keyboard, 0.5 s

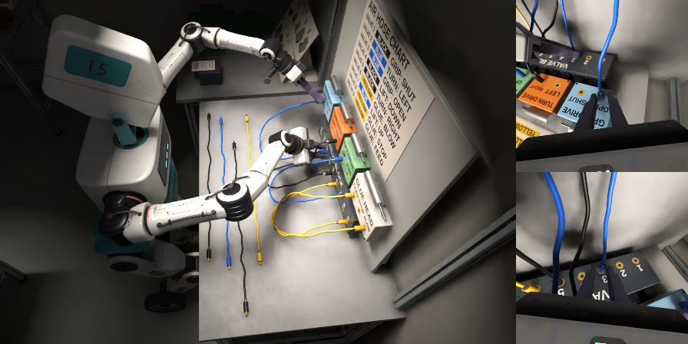R 248 969 782, 67 65 36, -7 -42 90, 25. L 233 838 936, 73 65 -23, -9 42 90, 25. Base. Camera 1037, 0 82 58, 100 0 0

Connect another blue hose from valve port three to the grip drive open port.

R> a8 r7 s4 L> a9 r6 w2
